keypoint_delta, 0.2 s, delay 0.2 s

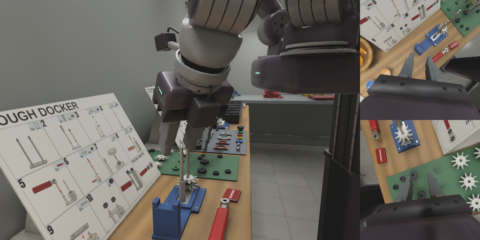R 52 241 767, -23 85 -48, -91 0 42, 40. L -6 113 378, -23 84 49, 91 0 42, 32. Base. Camera 326, 0 19 98, 100 2 0

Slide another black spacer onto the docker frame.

R510509584497500505510500495 L500500501501499499501499499 B500500500
